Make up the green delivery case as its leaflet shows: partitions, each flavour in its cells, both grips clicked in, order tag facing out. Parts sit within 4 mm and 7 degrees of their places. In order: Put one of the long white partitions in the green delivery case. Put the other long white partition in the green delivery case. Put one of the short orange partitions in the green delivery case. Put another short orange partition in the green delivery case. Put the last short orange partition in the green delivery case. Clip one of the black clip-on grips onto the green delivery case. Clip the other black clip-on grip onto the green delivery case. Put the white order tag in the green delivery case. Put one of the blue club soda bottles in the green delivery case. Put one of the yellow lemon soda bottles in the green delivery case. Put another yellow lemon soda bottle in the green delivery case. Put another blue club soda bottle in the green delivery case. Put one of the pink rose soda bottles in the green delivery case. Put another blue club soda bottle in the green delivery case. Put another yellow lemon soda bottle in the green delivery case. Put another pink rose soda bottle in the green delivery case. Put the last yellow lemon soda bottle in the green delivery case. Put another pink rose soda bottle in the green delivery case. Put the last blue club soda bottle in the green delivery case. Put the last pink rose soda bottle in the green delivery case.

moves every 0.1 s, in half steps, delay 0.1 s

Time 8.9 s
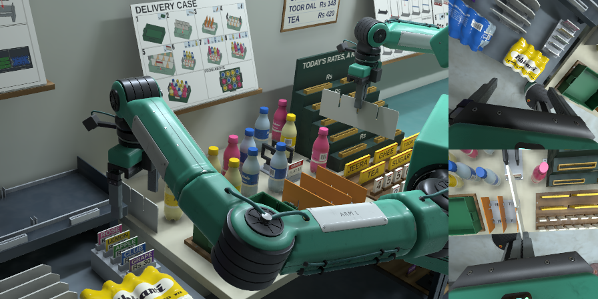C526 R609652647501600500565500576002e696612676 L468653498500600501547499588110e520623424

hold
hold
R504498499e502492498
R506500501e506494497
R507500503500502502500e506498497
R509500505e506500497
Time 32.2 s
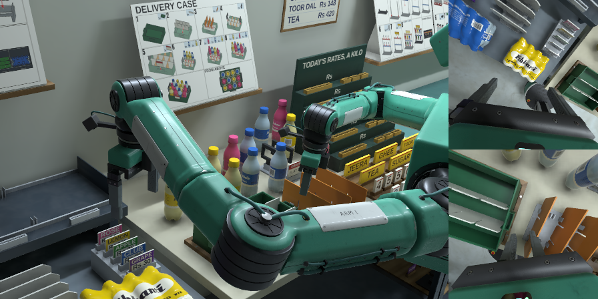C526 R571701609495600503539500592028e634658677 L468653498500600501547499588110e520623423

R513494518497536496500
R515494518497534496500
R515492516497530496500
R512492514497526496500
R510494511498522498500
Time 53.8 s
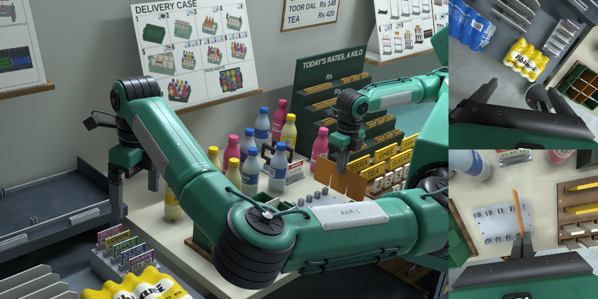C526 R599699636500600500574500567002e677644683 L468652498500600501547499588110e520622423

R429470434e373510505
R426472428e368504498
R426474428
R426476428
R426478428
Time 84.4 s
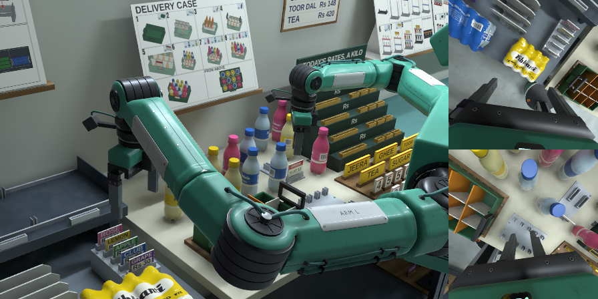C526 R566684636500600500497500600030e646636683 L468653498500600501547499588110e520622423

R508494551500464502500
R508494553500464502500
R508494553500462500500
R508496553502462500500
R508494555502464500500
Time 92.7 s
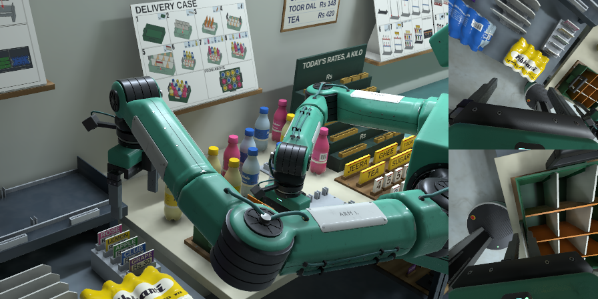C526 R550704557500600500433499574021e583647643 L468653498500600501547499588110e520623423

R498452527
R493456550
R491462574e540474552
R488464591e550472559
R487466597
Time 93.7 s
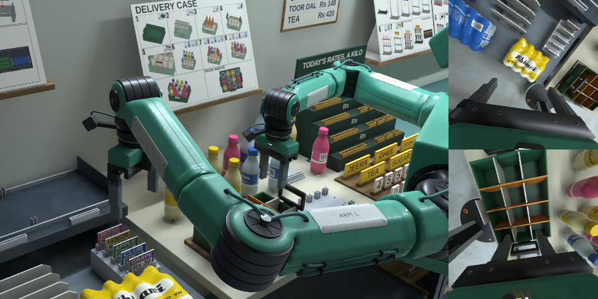C526 R544686595500600500433500574054e606636667 L468653498500600501547499588110e520623423

R485486601e550492533
R484490604e545494528
R484492604e540496522
R483496602e535498519
R483494600
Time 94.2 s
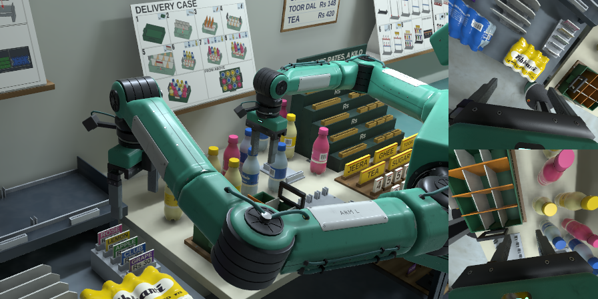C526 R539683623500600500433500574054e618635674 L468653498500600501547499588110e520623423

R484492592
R488496579
R492506554
R497514531
R500512512
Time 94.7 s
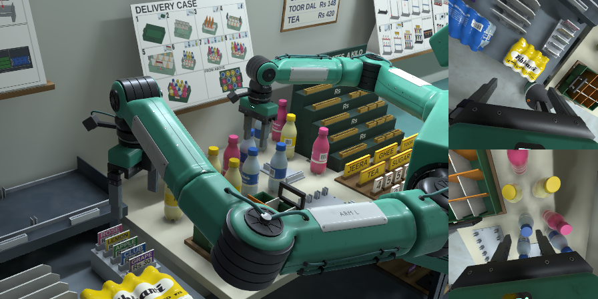C526 R536684644500600500433500574054e623636676 L468653498500600501547499588110e520623423

hold
hold
hold
hold
R500518498
R499536496498500500500
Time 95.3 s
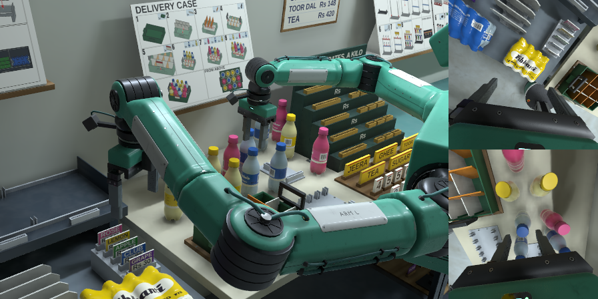C526 R535686644500600500433500574054e623637676 L468653498500600501547499588110e520623423

R501544496
R502538498500500500460
R504524499500500500460
R504508499500500500460
R504500499500500500471
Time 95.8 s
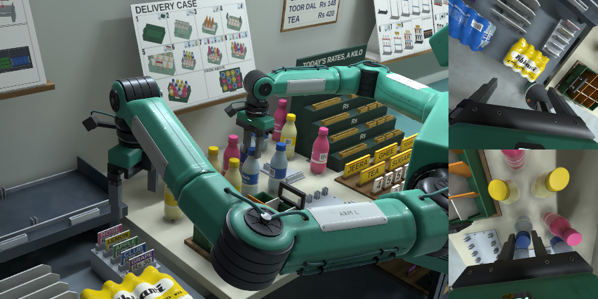C526 R535694643500600499433500574029e623641676 L468653498500600501547499588110e520623423

hold
R502500502
hold
hold
hold
R502482500e496484499
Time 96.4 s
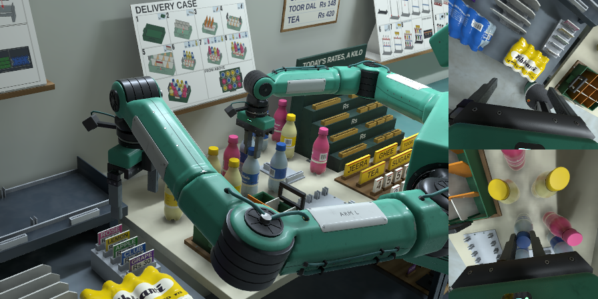C526 R535694643500600499433500574029e623641676 L468653498500600501547499588110e520623423

R501460496e496478499
R503434477e489474496
R508420458e485468492
R512414444
R515416437
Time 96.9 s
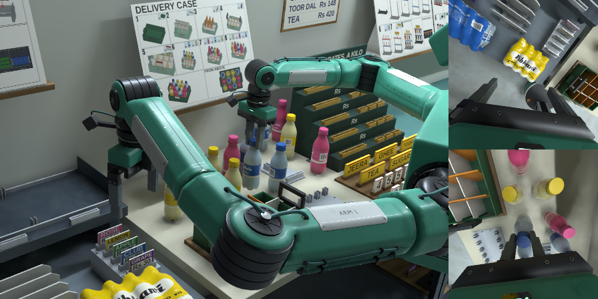C526 R536680638500600499433500574029e620633675 L468653498500600501547499588110e520623423

R507422430
R499430425
R479444418
R463462415e428476452
R452480412e425478445
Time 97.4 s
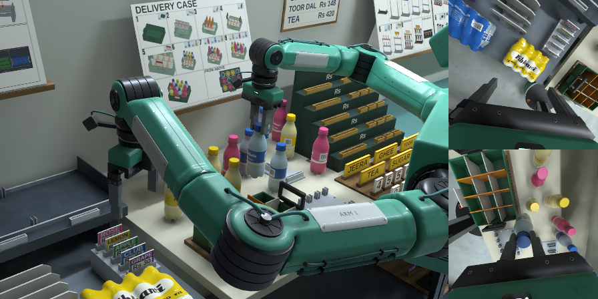C526 R534663618500600499433501574029e608625667 L468653498500600501547499588110e520623423

R448490411500500502500
R448498411
R450502409
R452506410
R452508412500500502500e438498427
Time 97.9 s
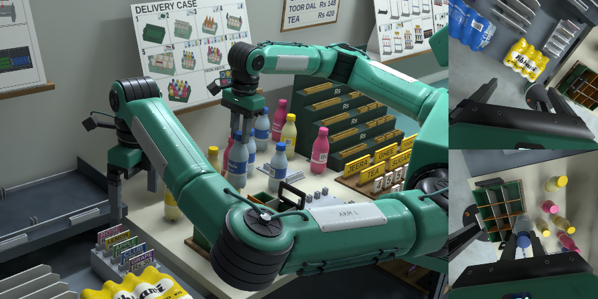C526 R518662591500600500433500574029e589623649 L468653498500600501547499588110e520623423

R457510420e444496428
R463512429e454504434
R477518453e466510453
R488522474
R497514492
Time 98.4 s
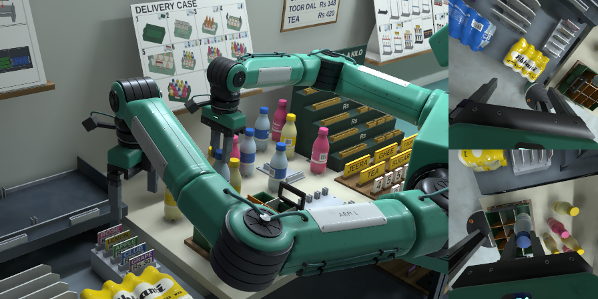C526 R509667575500600500433500574029e578624636 L468653497500600501547499588110e520622423

R502502500
hold
hold
R504508499
R504520499
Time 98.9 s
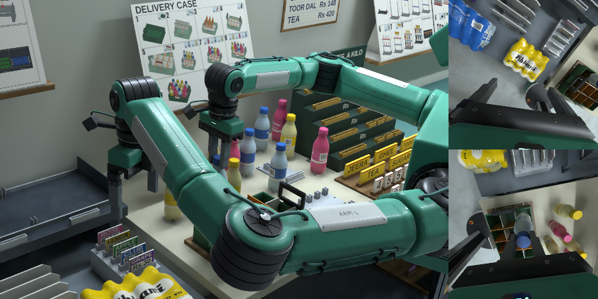C526 R508669574499600500433500574029e578625636 L468653497500600501547499588110e520622423

R504528501
R504530501498500498500
R504536501
R502540502
R504548499
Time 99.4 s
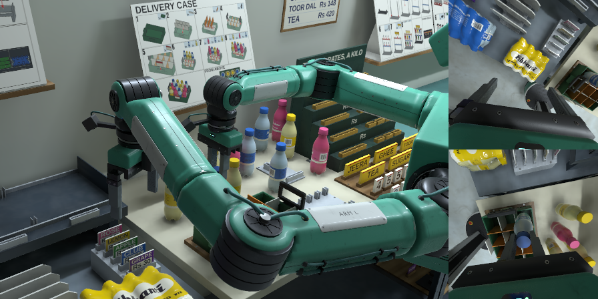C526 R508680575500600499433501574029e578631636 L468653498500600501547499588110e520622423

R504550499e498526498
R504548501e500522500
R502540502
R502530502
R502518500
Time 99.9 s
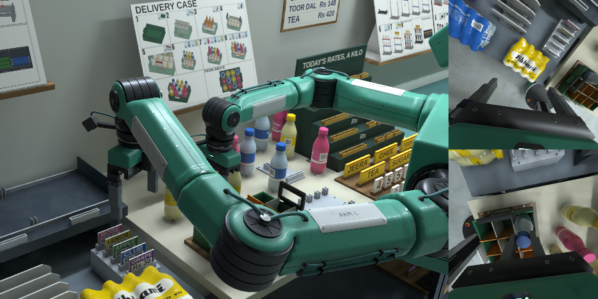C526 R508691575500600499433501574029e578637637 L468653498500600501547499588110e520623423

hold
hold
hold
R502498502500500502517
hold
hold
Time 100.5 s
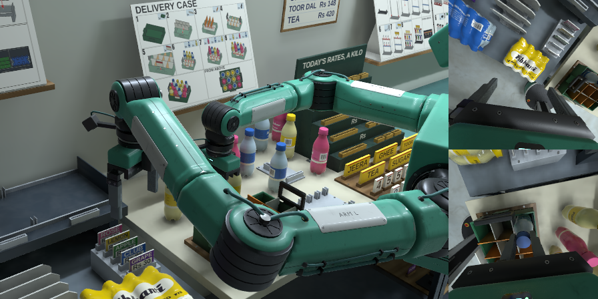C526 R508693574499600499433500574046e578638637 L468653498500600501547499588110e520623423

hold
R504496501
R504478499
R502460502500500498508
R497454505
R492460513
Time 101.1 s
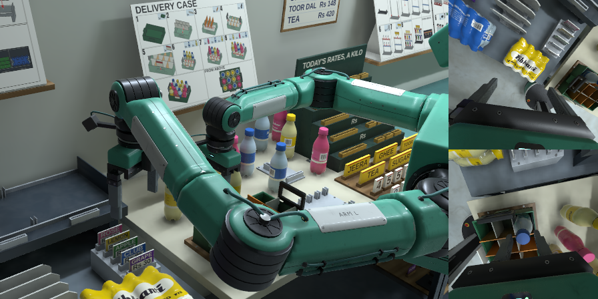C526 R508687575500600499433501574054e578635636 L468653498500600501547499588110e520623423

R477476532
R459492551e499494496
R445500565e494496489
R437496574e489498481
R433496579502500502500e486500474 Le497502505
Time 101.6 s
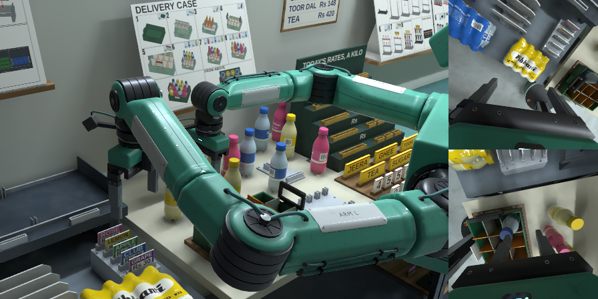C526 R496683589501600499433501574054e577632635 L468653498500600501547499588110e520622423

R433498579e482496464
R440496570
R452492558
R470502539
R485514521
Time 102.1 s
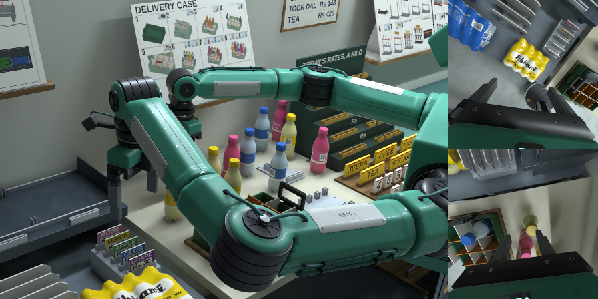C526 R482683605501600499433501574054e573632626 L468653498500600501547499588110e520623423

R495514509
hold
hold
hold
hold
hold
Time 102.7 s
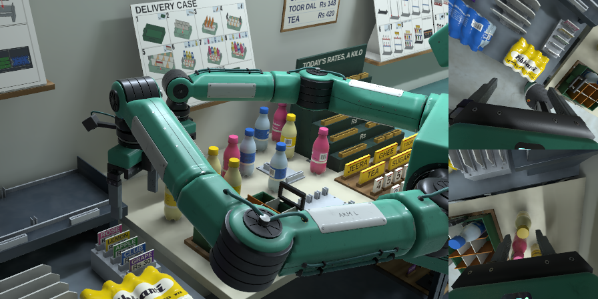C526 R480685606500600500433500574054e572633625 L468653498500600501547499588110e520623423

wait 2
R506514499
R506532499
R506542501
R504536501498500500460
R504522499500500502460
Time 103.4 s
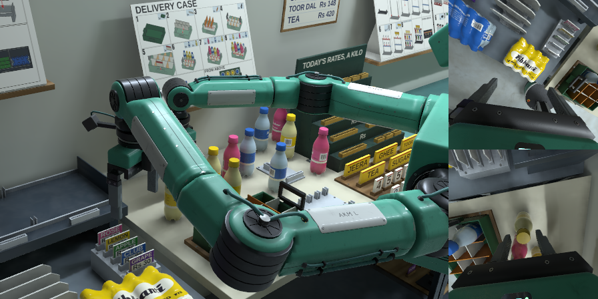C526 R481693606500600500433500574048e572638626 L468653498500600501547499588110e520623423

R504506499500500502460
R504500499500500500471
hold
hold
hold
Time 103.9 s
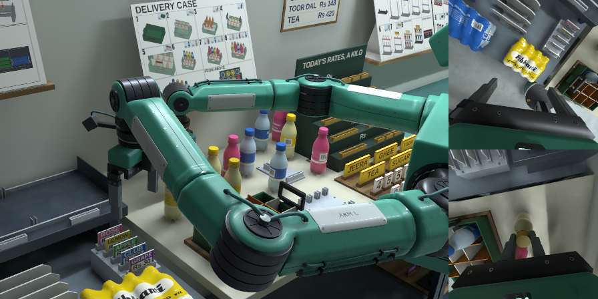C526 R481694606500600500433500574029e572638626 L468653498500600501547499588110e520623423

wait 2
R506482499
R512462496
R528444486e511470521
R549436476
R564432470
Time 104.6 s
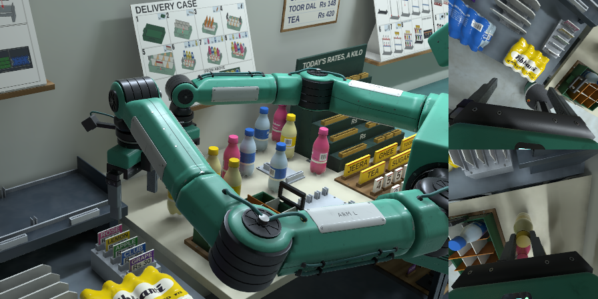C526 R487683603499600500433500574029e575633632 L468653498500600501547499588110e520623423

R571432465
R579436462e529474542
R585442463e531474542
R592452464500500500500e533476542
R592460466e530480536
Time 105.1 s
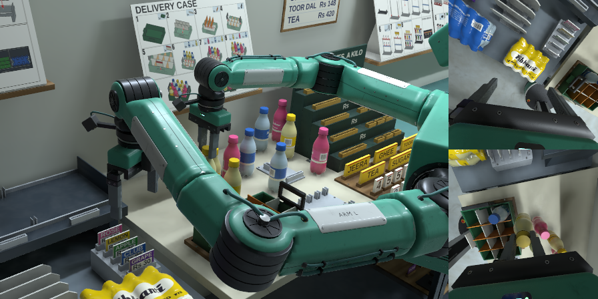C526 R509669592499600500433499574029e584625644 L468653498500600501547499588110e520623423

R580470466
R564480466
R540498472
R522512483
R511512492
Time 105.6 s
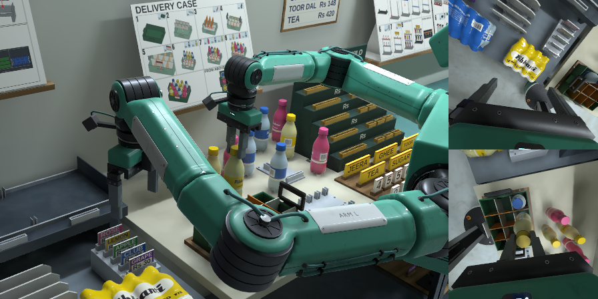C526 R520668585499600500433499574029e588625648 L468653497500600501547499588110e520623423

R506502499
hold
hold
R502508502
R500520502498500500500
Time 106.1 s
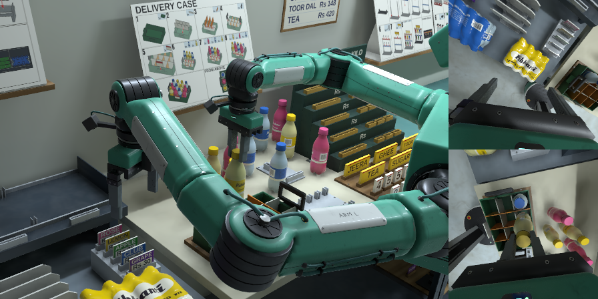C526 R520669585499600500433499574029e588625649 L468653498500600501547499588110e520623423

R502528502
R502528500
R504536499
R504542499
R504548501e500522502
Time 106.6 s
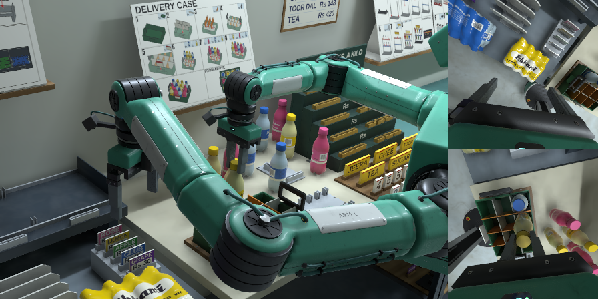C526 R520679585499600499433500574029e588631650 L468653497500600501547499588110e520623423

R502550502
R502548502
R504540499
R502526500
R504518499
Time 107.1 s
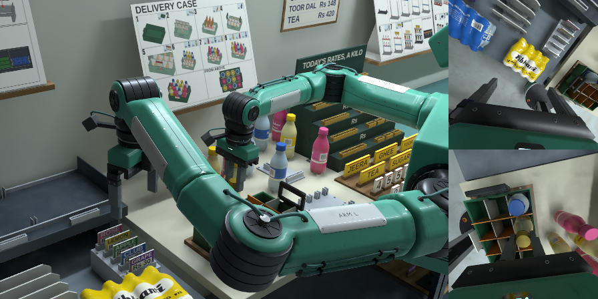C526 R520691585499600499433500574029e588637650 L468653498500600501547499588110e520623423

R504508499
R502500502
hold
hold
R504498499500500500517
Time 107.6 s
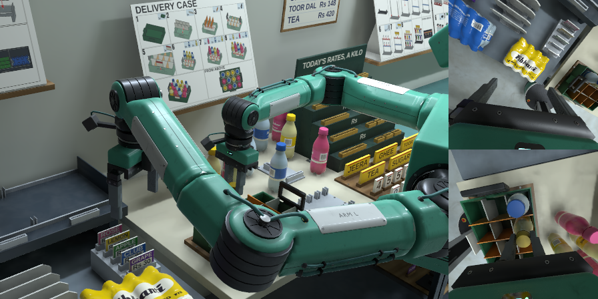C526 R520693585499600499433500574029e588638650 L468653498500600501547499588110e520623423

hold
hold
R502498502
R502494502
R502478502
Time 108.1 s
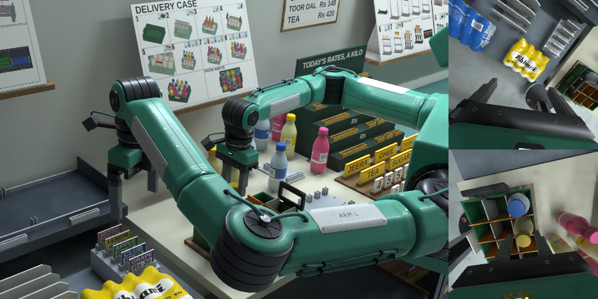C526 R520692585500600499433500574046e588638650 L468653498500600501547499588110e520623423

R502462502500500502508
R503456508
R504460516
R503476536e515484516
R503492556
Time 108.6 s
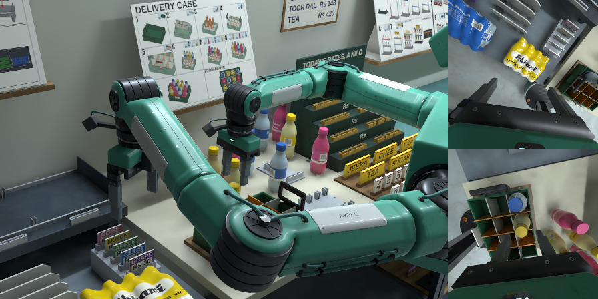C526 R520683590499600500433499574054e590633652 L468653497500600501547499588110e520623423

R504498578
R506498592500500498500
R505496600
R505496598
R505494586e530494526
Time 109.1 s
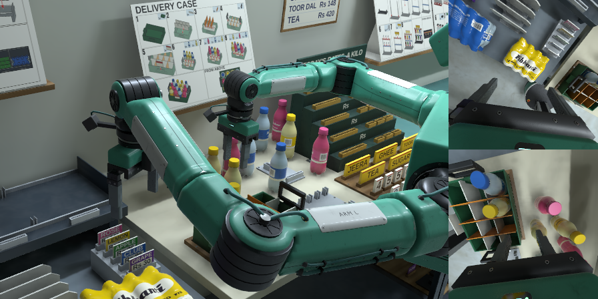C526 R521683615500600499433500574054e600634662 L468653498500600501547499588110e520623423

R504494568
R503504544
R504516524
R502514510
hold
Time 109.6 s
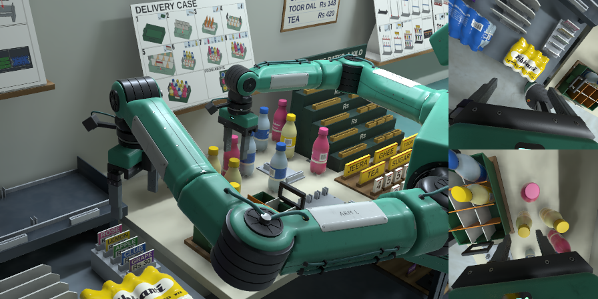C526 R521685623500600499433500574054e605634665 L468653498500600501547499588110e520623423

hold
hold
R504516499
R502534500
R502542500
R502536500502500500460
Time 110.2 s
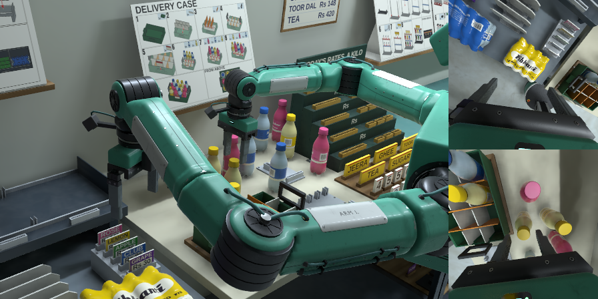C526 R521690623500600500433500574054e604637665 L468653498500600501547499588110e520623423

R504522499502500500460
R504508499500500500460
R502500500498502500471
hold
R502500500500500500500
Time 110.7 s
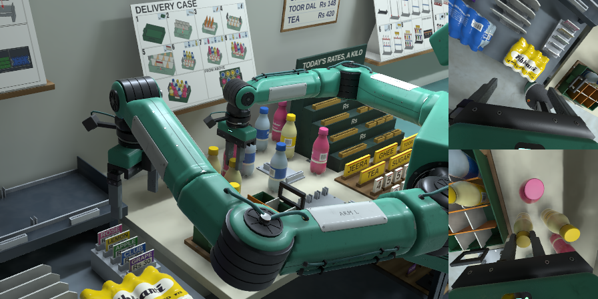C526 R521694623500600500433500575029e604639665 L468653498500600501547499588110e520623423

hold
hold
hold
R504482499
R506460497
R506432487e495464497 Le497500507
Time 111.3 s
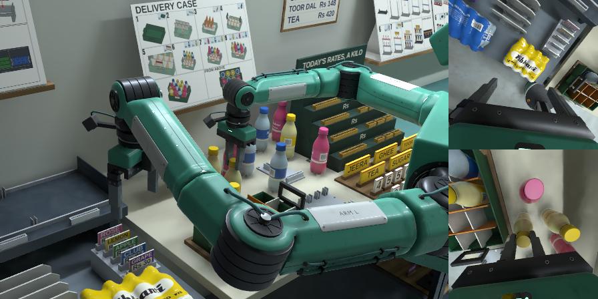C526 R521691623500600500433500574029e604637665 L468653498500600501547499588110e520623423

R512416474
R516408457
R520416444500500502500
R528432429
R534450420
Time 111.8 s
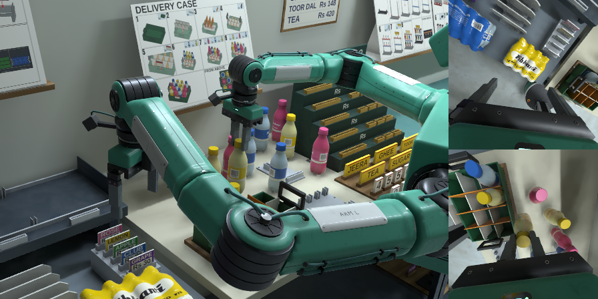C526 R525670610499600500433499575029e602627663 L468653498500600501547499588110e520623423

R533468424e481482483
R529482437e483486484
R522498458e488496490
R515512478
R507510491
